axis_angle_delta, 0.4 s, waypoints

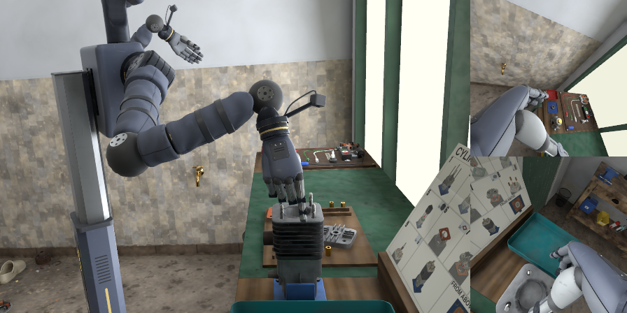R 206 -693 259, 30 14 -94, -45 -85 -27, 70, tips 15 -12 123, 15 101 125, 6 44 74, -10 40 66, -21 38 62. L 479 371 555, 64 -54 -54, -44 -84 32, 96, tips 15 12 123, 21 -106 124, 4 -106 125, -13 -107 122, -28 -104 102. Base. Camera -273 -1347 576, 45 86 -26, 88 -48 -7

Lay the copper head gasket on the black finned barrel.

right position: 0.9 1.0 1.6; rotation: -0.92 0.32 0.24 4.0; gripper: 4.6; thumb: 0.0 1.9 -0.3; index: 0.0 -1.1 0.0; middle: 0.0 0.0 0.0; ring: 0.0 0.0 0.0; little: 0.0 0.1 -0.2
left position: 0.0 0.0 0.0
base: 0.0 0.0 0.0
